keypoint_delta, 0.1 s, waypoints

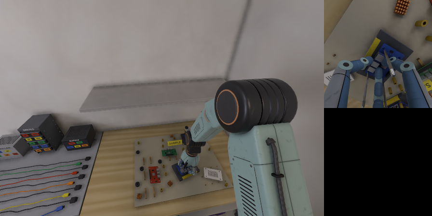R 143 683 399, -2 100 3, -43 -4 90, 20, tips 0 -21 146, 13 9 145, -13 9 145. Base. Camera 734, 0 56 83, 100 0 0

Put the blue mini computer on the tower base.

R500498501504500490496500507t500496500i506503500m494503500 B501499500
